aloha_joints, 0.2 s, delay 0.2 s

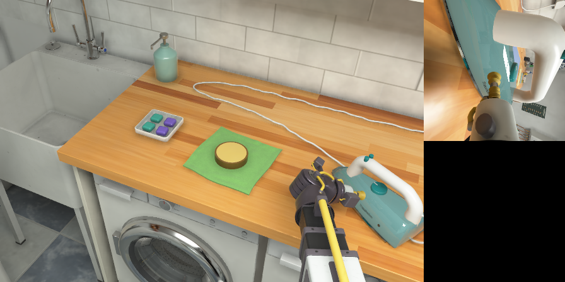R joints 67 82 45 56 -64 -68 -8, 146 -649 54, -65 -61 -45, -26 -38 89, 0. Torso joints 642. Camera 189 197 867, 32 -70 -65, -91 -42 1
[1.175, 1.430, 0.045, 0.056, -1.121, -1.190, -0.135, 0.00, 0.642]

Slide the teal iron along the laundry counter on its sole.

[1.177, 1.430, 0.045, 0.056, -1.121, -1.189, -0.136, 1.00, 0.642]
